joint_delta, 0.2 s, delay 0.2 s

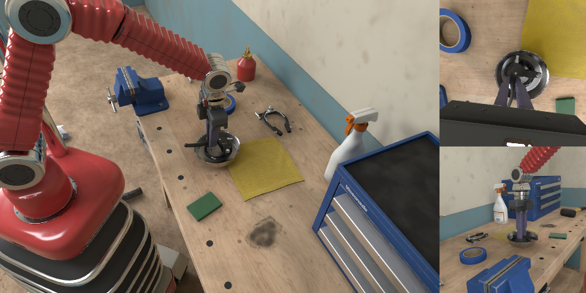R joints -41 22 107 6 52 -4, 397 356 57, -7 5 -100, 65 -75 -8, 18. Camera 694 -314 825, -25 63 -74, 93 37 0

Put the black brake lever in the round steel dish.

R500505501500495499511
